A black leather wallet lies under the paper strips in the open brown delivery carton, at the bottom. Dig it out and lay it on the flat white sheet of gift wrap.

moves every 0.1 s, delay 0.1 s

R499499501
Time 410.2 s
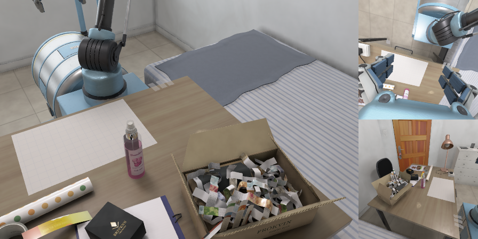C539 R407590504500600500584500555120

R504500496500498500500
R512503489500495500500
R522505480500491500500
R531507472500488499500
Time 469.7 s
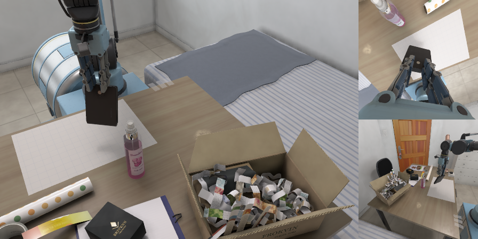C539 R437622438501600500402501519028

R456520490500511501500
R468523492500507501500
R481525495500503501500
R492529498
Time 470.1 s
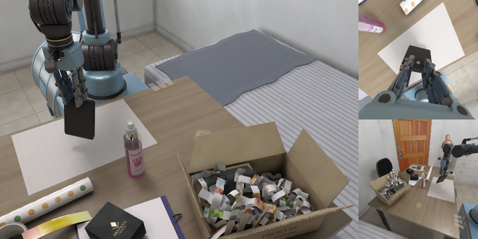C539 R424632435500600500405500530028

R498529503499501500500
R503523512498500500500
R506515522497500501500
R507512527496500501500
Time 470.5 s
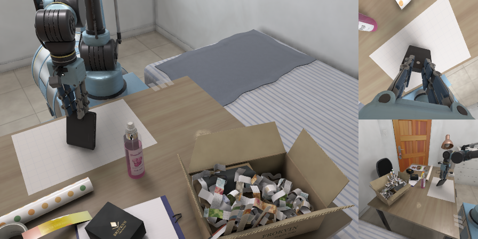C539 R425642440499600497405500530028

R507513529495500501500
R507515527493500502500
R507517526491500502500
R507520524491500502500
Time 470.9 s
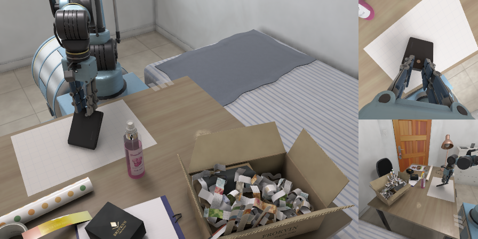C539 R428649451496599488405500530028

R506521522491500502500
R505522519492500502500
R504521516492500502500
R502519512493500502500
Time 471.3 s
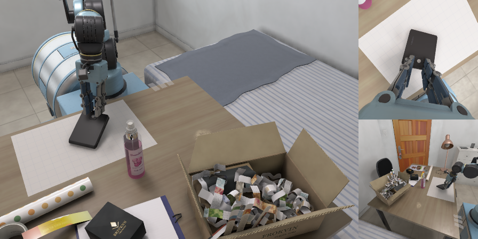C539 R431659459492597475405500530028

R502516509494500502500
R501515507495500501500
R501513506496500501500
R500508505
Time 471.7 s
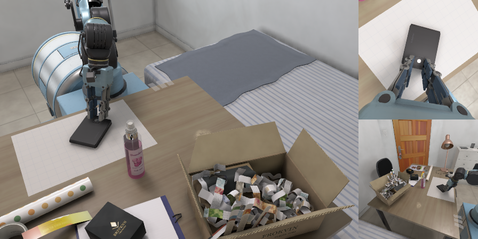C539 R432666462490594468405500530028

R500501502499500500500
hold
R499499501
hold
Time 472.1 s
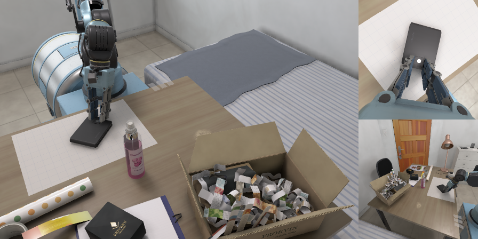C539 R432667462489594467405500531028

hold
R500498500500500500512
R500497500500500500518
R499493501
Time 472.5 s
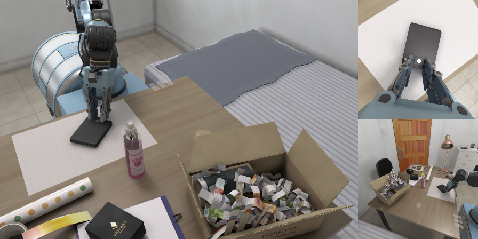C539 R432666462489594467405500530047

R499489502
R499491501
hold
hold
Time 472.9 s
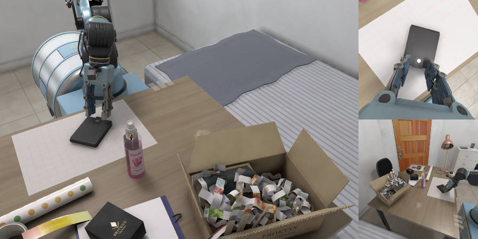C539 R432664462489594467405500530046

hold
R499486501
R500472501
R502460501
R507456500500499500496
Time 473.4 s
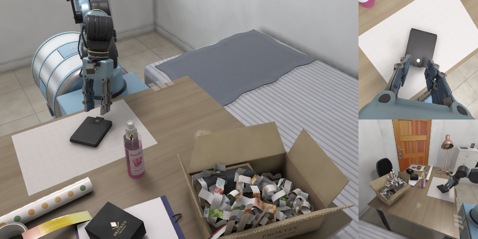C539 R432654462489594467405500530046

R520461497503495500500
R533470493506491500494
R545479490507488500500
R552485489508487499495
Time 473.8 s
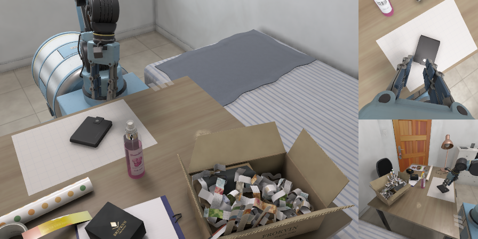C539 R445641459492596472402498520037

R555488489509487499500
R555488488509487499496
R555487489509487499500
R555488488509487499495
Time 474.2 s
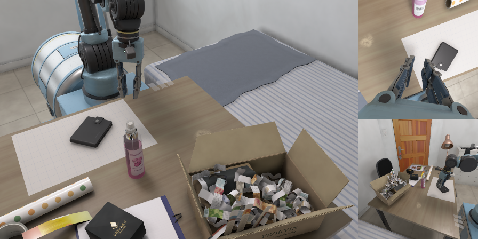C539 R467636454497599484400497501027

R556489488509487499500
R556489487508486499496
R555490486508487499500
R554492485508488499497
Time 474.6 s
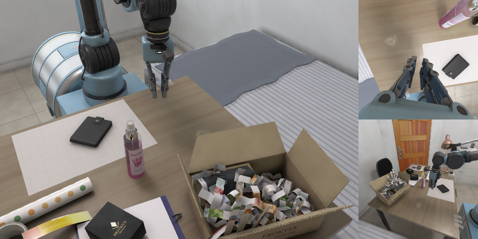C539 R490632448499600495402498482018

R554493483505492499500
R555494483502496499496
R554495482
R554496481
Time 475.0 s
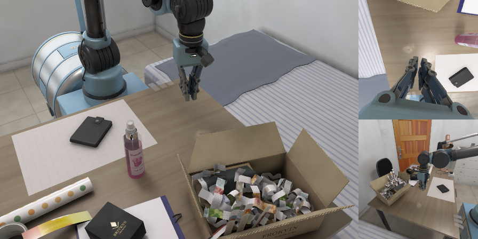C539 R512630440499600500403499475010

R553497480500499499500
R553498479500499499496
R551498478500499499500
R549499475500499499495
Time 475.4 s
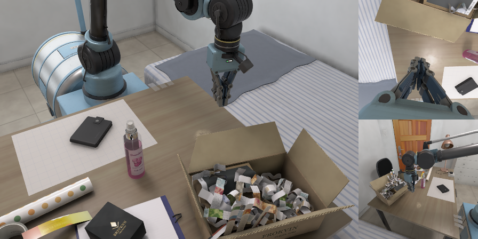C539 R534629431499600500404499474002

R544499471
R538500466499499500500
R531501460
R525502455
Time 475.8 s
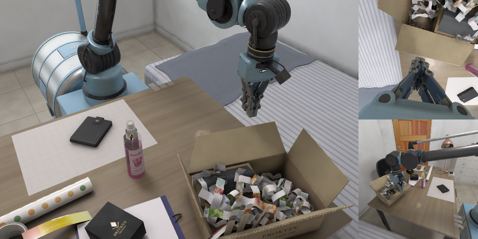C539 R551629417499600500404499472000

R519503450
R515505449
R511512456
R508519466
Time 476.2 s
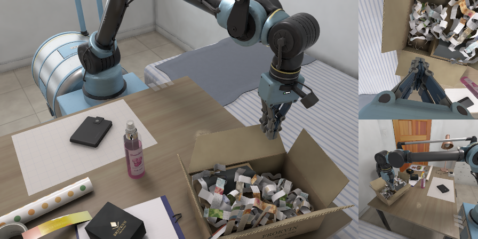C539 R557632396499600500404499472000

R505529478
R503536488
R500538495
R499536499
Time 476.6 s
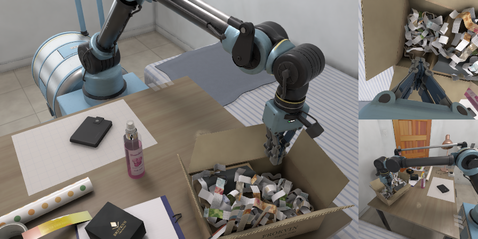C539 R559647390499600499404499472000

R498525504
R498513507
R496503511
R495500513
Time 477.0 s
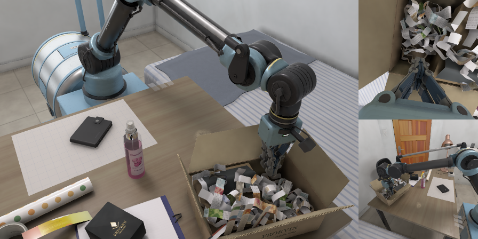C539 R558655392499600499404499472000

R494498514
R495498512
R497498508
hold
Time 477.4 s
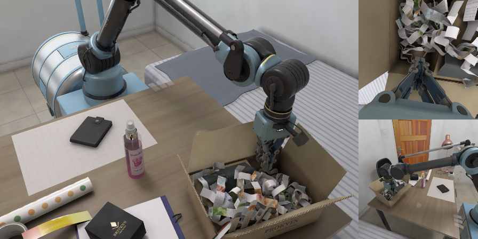C539 R556654397499600499404499472000

hold
hold
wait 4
R500487501
R501474500500499499500
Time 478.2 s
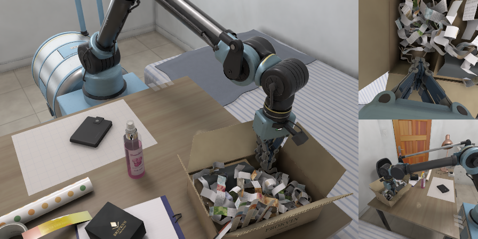C539 R556653397499600499404499472000

R502461499500498499500
R504454499500497500500
R506451500500497500500
R510454501500498500500
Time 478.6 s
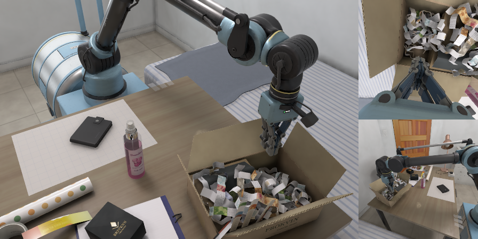C539 R558635396500600500405500469000

R517462503500498500500
R526470506
R536481509
R543489511
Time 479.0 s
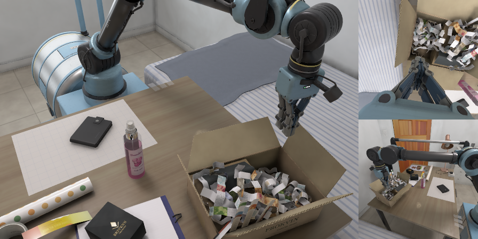C539 R568623398499600500406499467000

R548496513
R547500513
R538509511
R525518507
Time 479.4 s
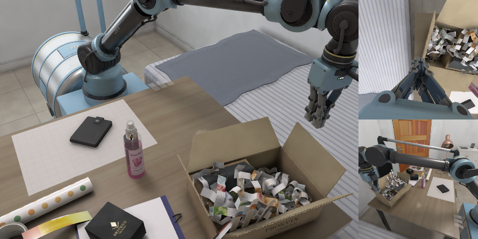C539 R587623402499600500406499467000

R511526503
R502530501
R492522498
R486512495
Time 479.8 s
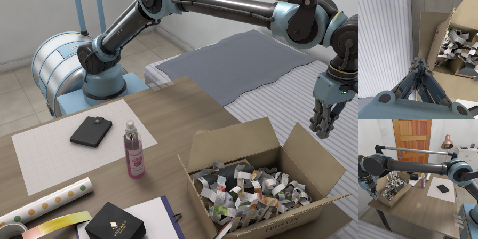C539 R589635402499600500406499467000

R481503493
R479500493
R476498492
R477499492
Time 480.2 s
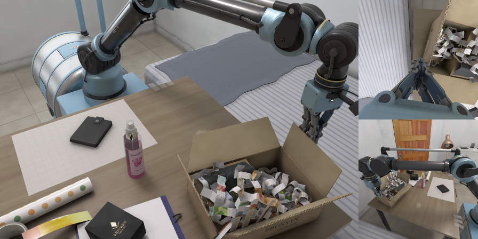C539 R580636399500600500406500467000

R477498492
R477498492
R478498493
R481498495
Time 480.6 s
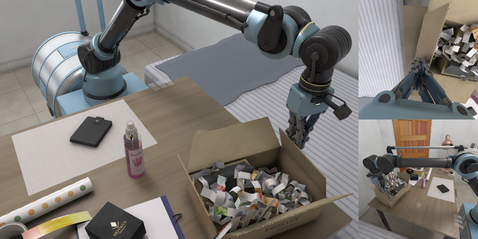C539 R571636396500600500406500467000

R488498497
hold
hold
hold
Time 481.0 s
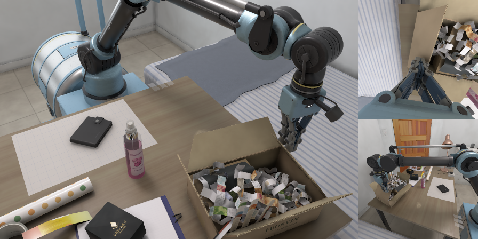C539 R568636395500600500406500467000

R507490503
R512480507500500500521
R512472514
R507469520499500500540
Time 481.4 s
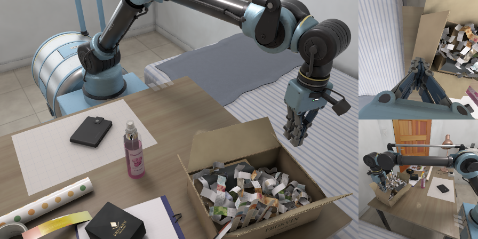C539 R572629397499600500406499467016

R503464529499500500540
R499460536500500500540
R497459537500500499540
R497463534500500499540
